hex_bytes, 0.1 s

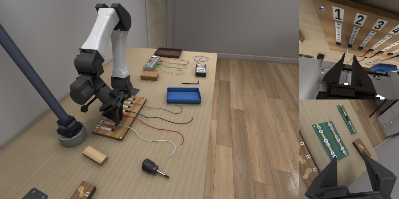R -188 401 -8, 67 73 17, 68 -49 -55, 75. L -151 464 490, 56 81 -19, 32 0 95, 24. Camera 512, -3 60 80, 100 6 0

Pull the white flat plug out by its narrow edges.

80080080080080080000082F7F1830800800800AC8
